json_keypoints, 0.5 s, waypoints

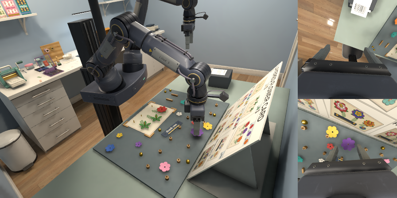R 589 -369 54, 0 0 -100, 17 -99 0, 61. L 469 162 228, 0 0 -100, 0 -100 0, 110. Base. Camera 653 -888 522, -37 76 -53, 92 36 -13
{"right": {"points": [589.5, -369.8, 173.6, 582.3, -329.7, 53.8, 595.8, -409.1, 53.5]}, "left": {"points": [469.1, 161.4, 348.1, 469.0, 96.6, 228.0, 469.0, 226.6, 228.2]}, "base": [0.0, 0.0, 0.000]}

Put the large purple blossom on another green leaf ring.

{"right": {"points": [592.4, -370.8, 168.6, 585.8, -331.0, 48.7, 599.2, -410.4, 48.6]}, "left": {"points": [469.2, 161.7, 348.1, 469.1, 96.8, 228.0, 469.1, 226.8, 228.2]}, "base": [-0.1, 0.0, 0.000]}
